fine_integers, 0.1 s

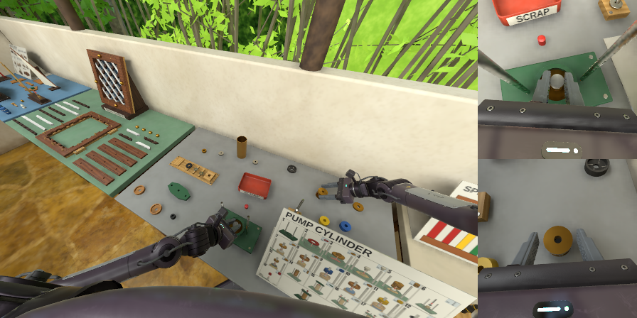R 571 -354 39, 28 65 -70, 92 -39 0, 58. L 366 47 66, 54 -46 -71, -65 -76 -1, 21. Base. Camera 133 7 711, 67 7 -74, 10 -99 0
57149,-35445,3943,-21337,-14203,-8920,5845,36610,4693,6552,25167,-9360,10426,2077,0,0,0

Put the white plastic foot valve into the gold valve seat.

57178,-35479,3953,-21348,-14199,-8913,5845,36598,4701,5904,25144,-9334,10429,3577,-10,-2,0
